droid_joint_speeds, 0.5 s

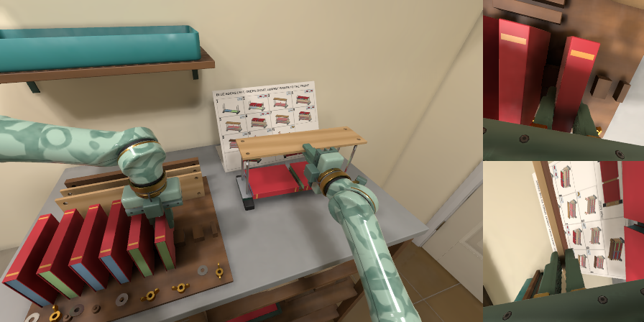R joints 38 -2 -23 87 27 -30 -91, 678 -1 184, 87 49 1, 1 0 -100, 7. L joints 121 64 -125 124 -115 87 66, 393 299 91, -1 0 -100, 57 -82 -1, 22. Torso joints 312. Base. Head 18 37. Camera 159 27 511, 76 24 -60, 31 -95 0

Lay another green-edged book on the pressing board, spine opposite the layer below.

[-0.01, 0.02, -0.03, -0.05, -0.01, 0.09, -0.02, 1.00, 0.00, 0.00, 0.00, 0.00, 0.00, 0.00, 0.00, 1.00, 0.000, 0.000, 0.000, 0.000, 0.00, 0.00]
